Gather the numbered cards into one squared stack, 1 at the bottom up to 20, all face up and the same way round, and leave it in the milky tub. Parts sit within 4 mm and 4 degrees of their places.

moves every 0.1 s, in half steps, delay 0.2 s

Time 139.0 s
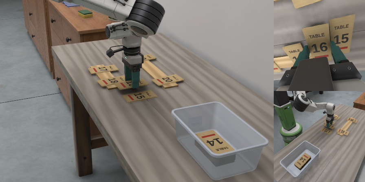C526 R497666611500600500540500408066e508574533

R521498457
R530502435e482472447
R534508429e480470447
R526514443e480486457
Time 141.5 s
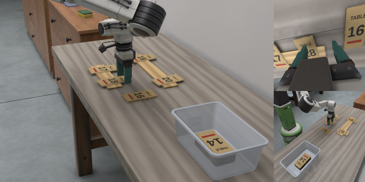C526 R485664625500600500538500408076e510580548

R441500592e496532604
R441498594e490530604
R443498590e483526601
R451500576e481520587
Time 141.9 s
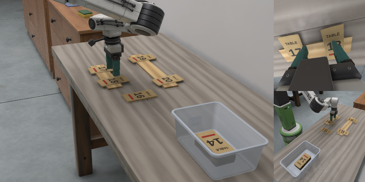C526 R474665643500600500537500407076e510585565

R462500561500502500500e482514567
R475500541e488508544
R485500523
R494498510
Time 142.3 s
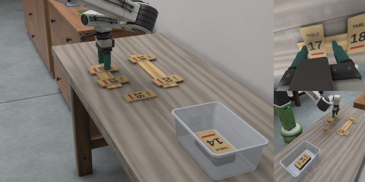C526 R464665658500600499537499407076e506589584

R498498504
hold
hold
R500512500
R500522500500502500500
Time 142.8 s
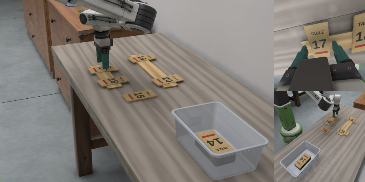C526 R463665660500600499537499407076e505590587

R500522500
R498516500500502500497
R498510500
hold
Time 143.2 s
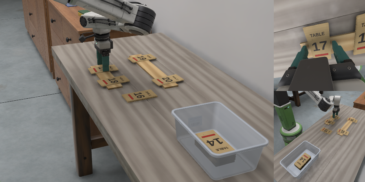C526 R463668660500600499536499407076e504592587

hold
R502500498502500500497
hold
R500500500500500500497
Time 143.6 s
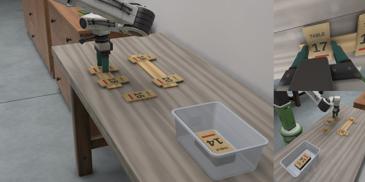C526 R463669660500600499535499406073e504593587

hold
R498498500500500500497
hold
R500500500
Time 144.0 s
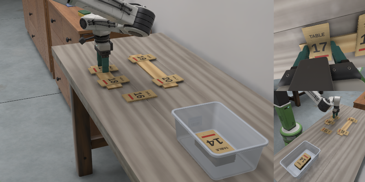C526 R463670660500600500535500406066e504593587

hold
R500498500
R502492496
R508486488
R517482471e515482471
